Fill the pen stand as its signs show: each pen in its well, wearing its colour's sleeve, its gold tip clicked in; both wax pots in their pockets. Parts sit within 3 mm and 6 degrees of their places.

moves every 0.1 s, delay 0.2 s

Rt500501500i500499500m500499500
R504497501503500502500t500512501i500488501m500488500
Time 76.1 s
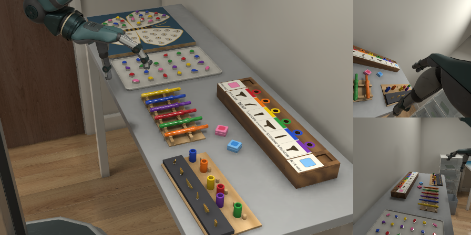C533 R472631503545588487582453467096t515488623i521606624m504606625e482535494

R510492503507501504500t500512501i500486501
R518486506513502508500t500514501i500487500m500488500
R526480509518503512500t500512500i500488500m500488500
R531476511521505515500t500512500i500488500m500488500
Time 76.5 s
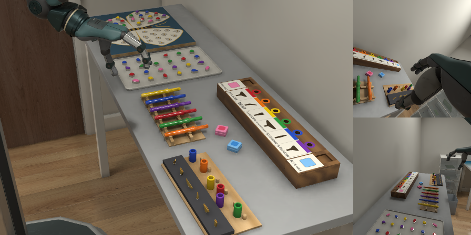C533 R474629504541591493584459463080t515499624i521593625m504595625e483530495

R532474512521507517500t500512500i500488500m500488500
R532474513520508518500t500511500i500488500m500488500
R533474514519510519500t500510500i500488500m500488500
R534475513517512520500t500509500i500488500m500488500
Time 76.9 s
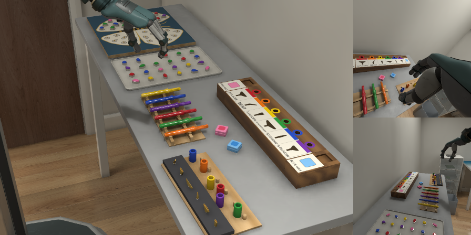C533 R488619510518596521585495447047t515515625i521576625m504579625e479487505

R534475513516513521500t500510500i500495500m500488500
R533475513514513522500t500510500i500494500m500494500
R533475514512514522500t500504500m500495500
R532475514509515522500t500504500
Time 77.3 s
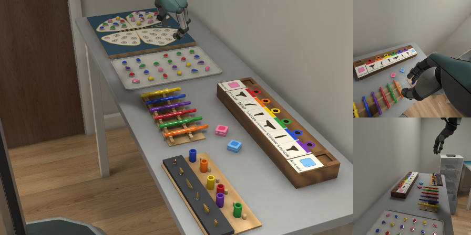C533 R499609516500592539573527437026t515525625i521566626m504565626e469468512

R531477513507515521500t500506498i500496499m500496499
R526480511505513518500t500501500i500499500m500499500
R518486509503509514500t500501500i500501500
R510491505501505509500m500501500
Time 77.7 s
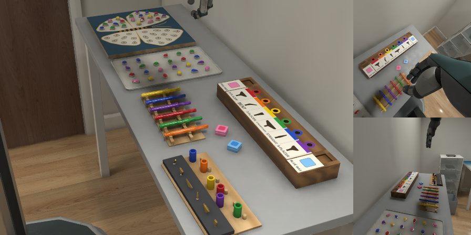C533 R512599522483584552546553429014t515532624i521561625m504561625e464462517

Ri500501500
R500500500500501501500
hold
hold
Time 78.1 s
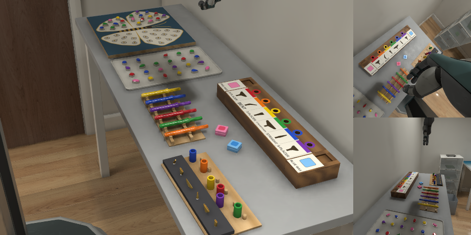C533 R516596524478581555535559427016t515532624i521562625m504562625e465463518

R500502500
R500505500e500505500
R500511500e499511500
R499517500e499517500
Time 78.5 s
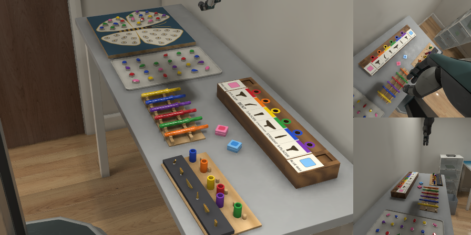C533 R516597524478581555535559427016t515532624i521562625m504562625e465464518

R499521500e500521500
R500525500e502524500
R500527500e503525500
R500524500e502523500
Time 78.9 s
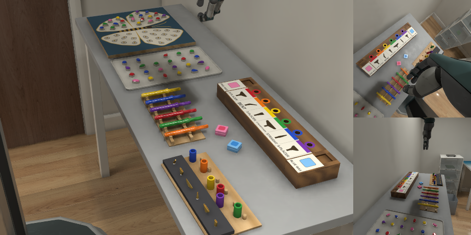C533 R515604524478581555535559427016t515532624i521562625m504562625e465469518

R500522500e500521500
R500521500e500521500
R500520500e499521500
R501520500e499521500
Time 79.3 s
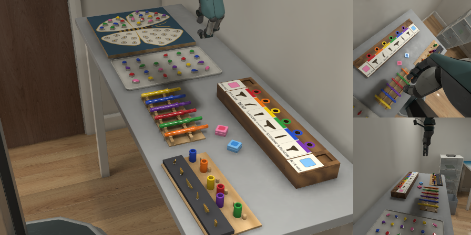C533 R515614524478581555535559427016t515532624i521562625m504562625e466479518

R500522500e500522500
R500521500e500521500
R500521500e500521500
R500521500e500521500
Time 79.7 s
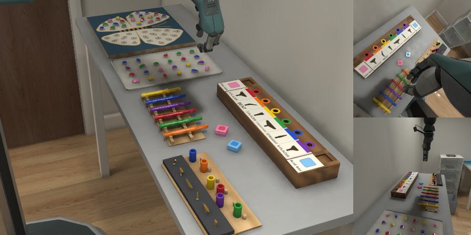C533 R515624524478581555535559427016t515532624i521562625m504562625e466491518

R500520500e499521500
R500521500e499521500
R500522500e500522500
R500522500e500522500
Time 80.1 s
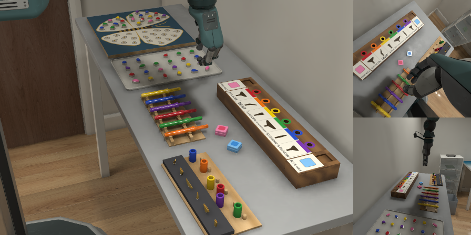C533 R516632524478581555535559427016t515532624i521562625m504562625e466497518

R500521500e500521500
R500521500e500521500
R500519500e499520500
R500516500e497518500
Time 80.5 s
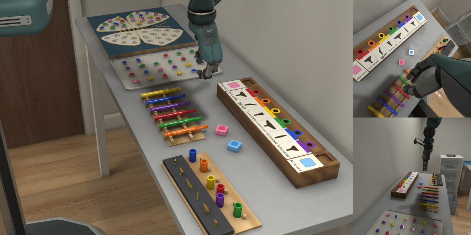C533 R515641524478581555535559427016t515532624i521562625m504562625e466506518

R500510500e496513500
R499505500
hold
hold
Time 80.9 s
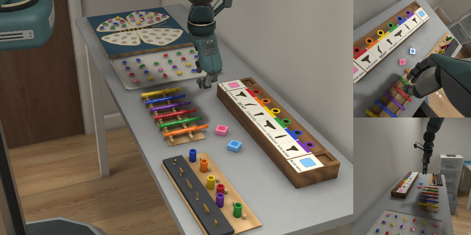C533 R516647524478581555535559427016t515532624i521562625m504562625e465513519

hold
hold
R502512495500501500500
R503526489500503500500
R504539483500505500500
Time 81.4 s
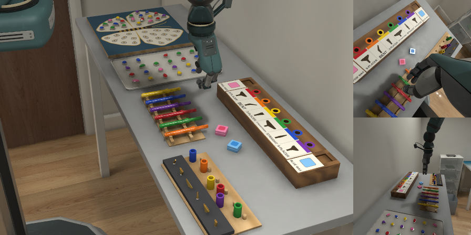C533 R515647524478581555535559427016t515532624i521562625m504562625e466515518

R505545480500506500500
R504541482500506500500
R503531486500505500500
R502516493
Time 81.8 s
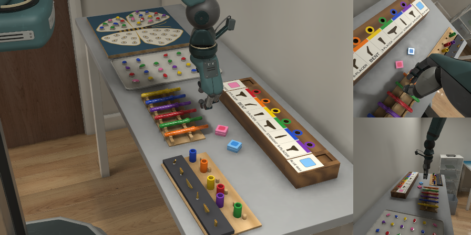C533 R517661518481581556530559425016t515532624i521562625m504562625e473524514

hold
R500500500500500499500
hold
hold
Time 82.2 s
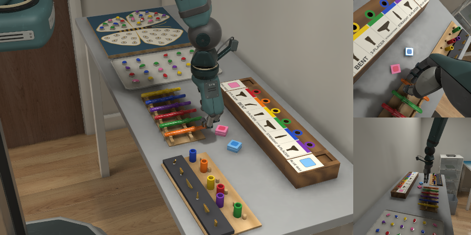C533 R518669515483581557527559424016t515532624i521562625m504562625e477531512

R500507500
R500515500
R500520501
R500520502
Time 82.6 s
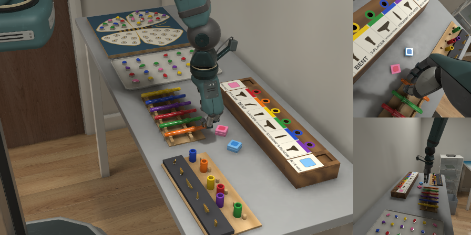C533 R518670515484581557527559424016t515532624i521562625m504562625e477531512

R499518504500499500500
R498514506500498500500
R498508504
hold
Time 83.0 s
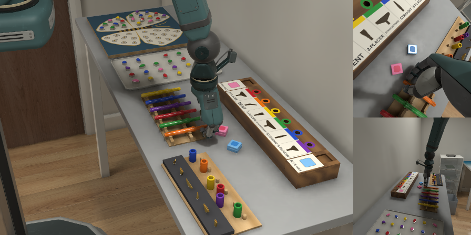C533 R518678516483581557528559424016t515532624i521562625m504562625e480538512

hold
hold
Rt500505500i500495500m500495500
hold
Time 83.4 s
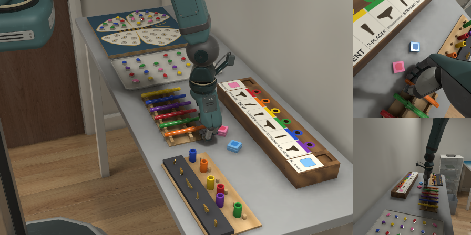C533 R518680517482581556529559425016t515532624i521562625m504562625e481539512

Rt500505500i500495500m500495500
Rt500505500i500495500m500499500
Rt500502499i500498499m500499499
Rt501508497i500495498m500497498
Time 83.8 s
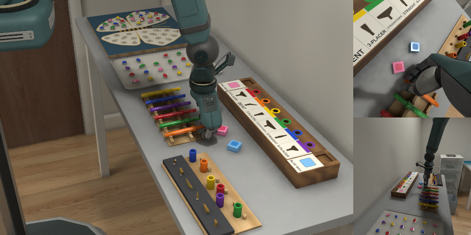C533 R518680517482581556529559424008t515536625i521558626m504558626e481539512

Rt501513495i499491496m500494498
Rt501515494i499490496
R500498500m500494498
R500487500
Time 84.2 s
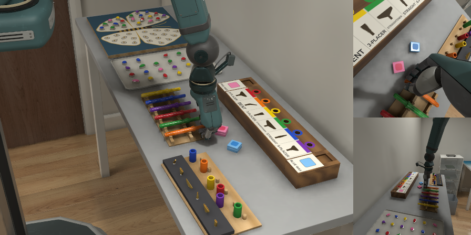C533 R518680517482581556529559424005t515537624i521557625m504558625e481539512

R501474501500501498500t502514495
R504466503499503489500m501494497
R507465507498504480500
R513469511498505474500
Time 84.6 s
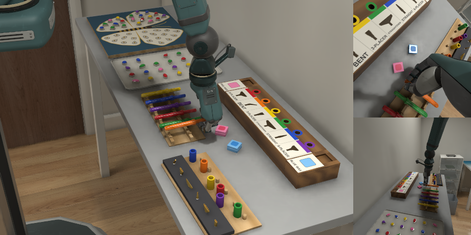C533 R519671517489582556531557424005t515537624i521557625m504558625e477531513

R518473513499506470500
R522477515501506469500
R523479516502505469500
R524480517504504468500
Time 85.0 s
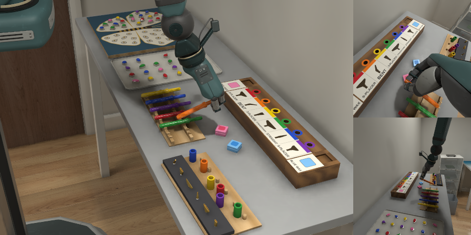C533 R525661521521581555543543421005t515537624i521557625m504557625e473524516

R525481516505504468500
R526484516506503469500
R528486516507502469500
R529488516509501468500
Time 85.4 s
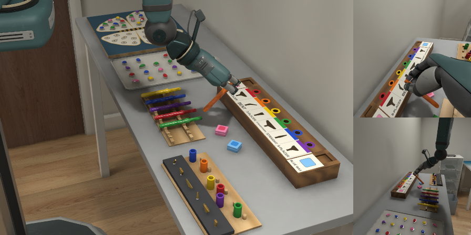C533 R537651528556560557554526420005t515537624i521557625m504557625e475527520

R530491515510501469500
R530494514510500469500
R530497512509499471500
R525500509508499477500
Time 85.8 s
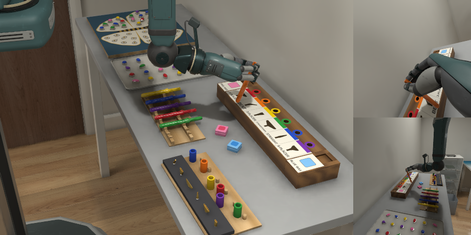C533 R549645535575523562561511422005t516537624i521557625m504557625e483542524

R518501507506499484500
R509501503503499491500
hold
hold
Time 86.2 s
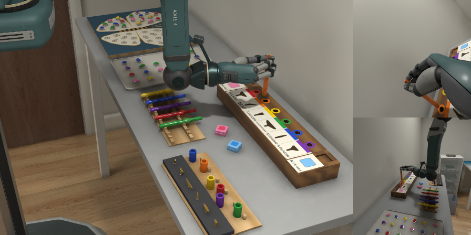C533 R559643539577493564564500423005t516537624i521557625m504557625e488562527

hold
R501506500
R501511500499500500500
R500513500
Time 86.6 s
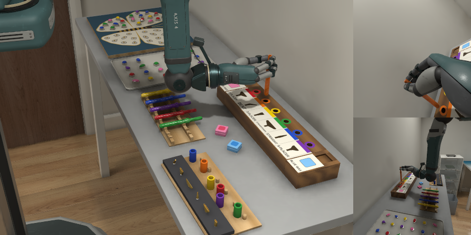C533 R559644539577493564564500423005t516537624i521557625m504557625e488564527

R500513500
R500515500t500514495
R500519500
R500520500
